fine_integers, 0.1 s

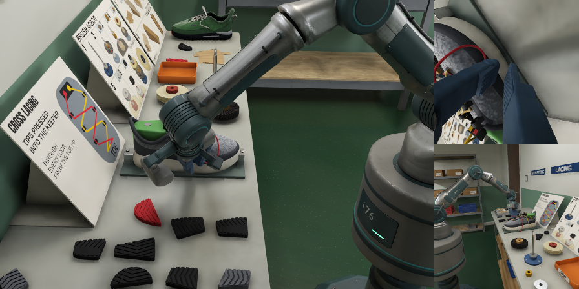R 614 -157 900, -19 -54 -82, 90 23 -36, 13. Base. Camera 849 650 1502, -29 -79 -54, -94 34 2
61381,-15748,90039,16383,23367,-8606,1300,0,0,0

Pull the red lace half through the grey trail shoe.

61368,-15754,90047,16379,23361,-8595,1300,3,3,0
